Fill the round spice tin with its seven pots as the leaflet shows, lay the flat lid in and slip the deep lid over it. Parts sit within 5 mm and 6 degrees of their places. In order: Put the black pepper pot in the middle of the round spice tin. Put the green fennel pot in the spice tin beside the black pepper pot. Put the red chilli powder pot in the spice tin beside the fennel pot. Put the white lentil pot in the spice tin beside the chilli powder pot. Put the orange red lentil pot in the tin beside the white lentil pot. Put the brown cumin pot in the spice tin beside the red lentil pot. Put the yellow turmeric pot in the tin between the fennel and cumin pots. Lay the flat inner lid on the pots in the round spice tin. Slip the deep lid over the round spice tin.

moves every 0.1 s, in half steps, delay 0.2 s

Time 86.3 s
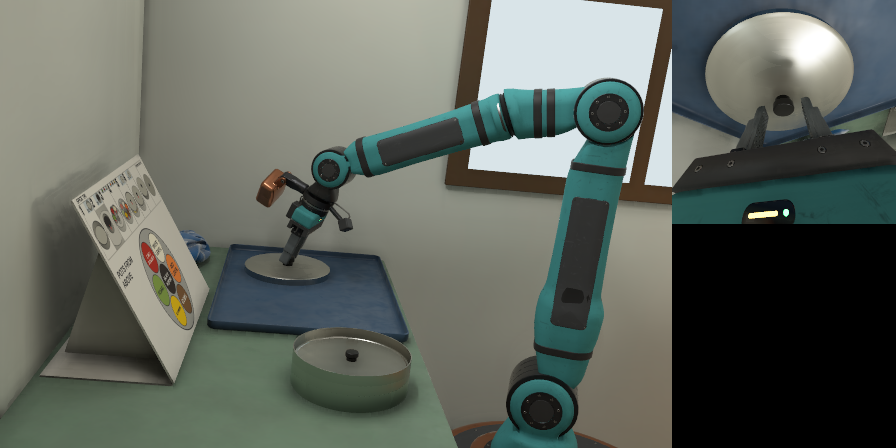C515 R488629650464593511471500404048

R502500499
R502500499500500500472
R502498499
hold
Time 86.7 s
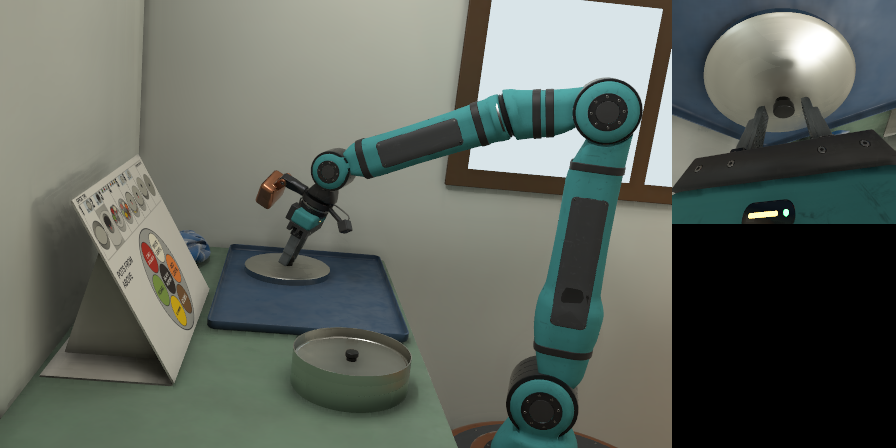C515 R488629650464593511471500404038

hold
R502486499
R502468499
R503440493500498500500
R506410481500496500500
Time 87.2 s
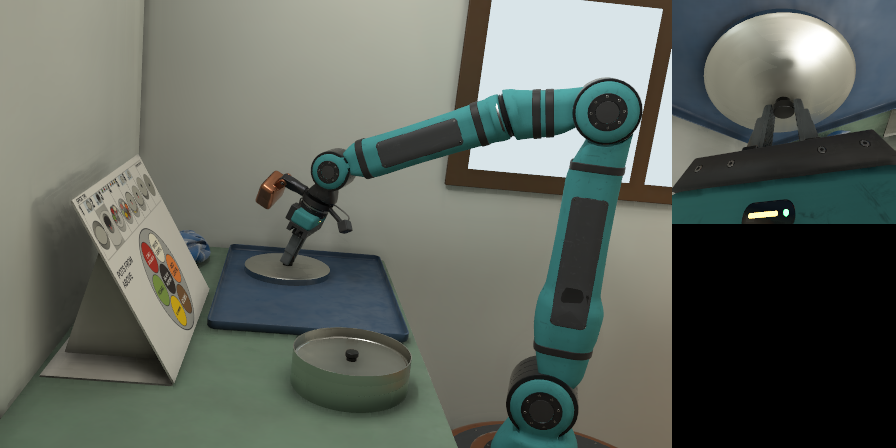C515 R488629650464593511471500404028

R511396453500490500500
R520398417500484500500
R527418383500476500500
R533440359498472501500
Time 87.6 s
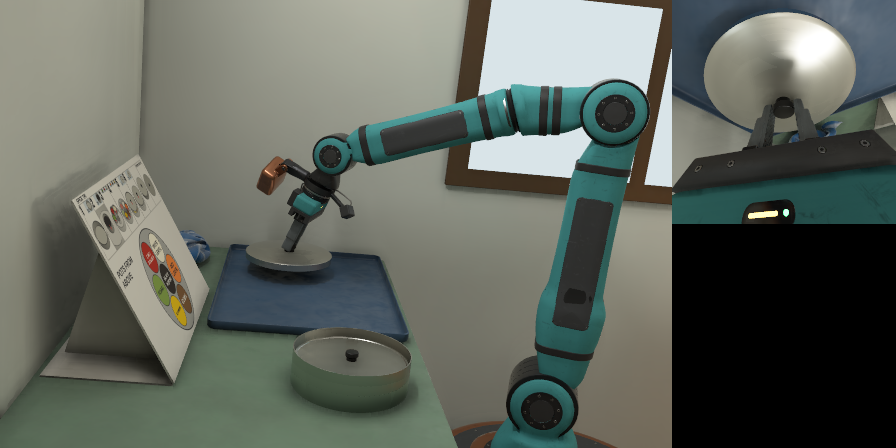C515 R489617647464593510474500404028

R535460345498468501500
R536474340498466501500
R537484337498464501500
R537492337498462501500
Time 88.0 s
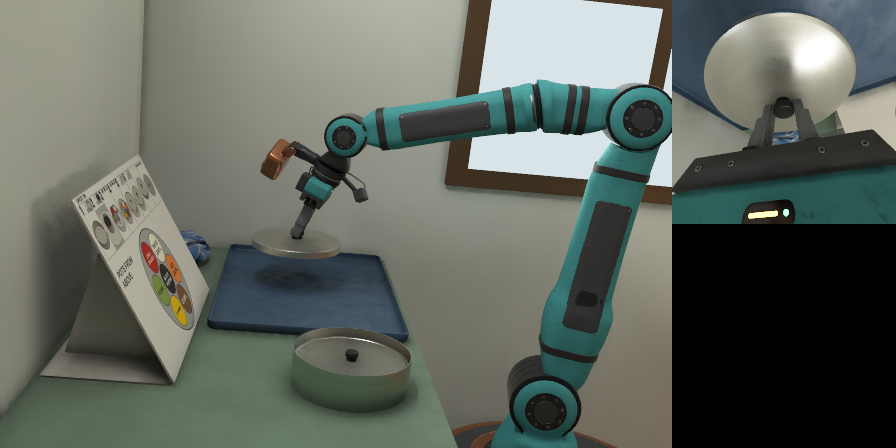C515 R493608627463593505487500401028

R537496337497460500500
R538498336497458500500
R538498336497458500500
R538498336497458500500
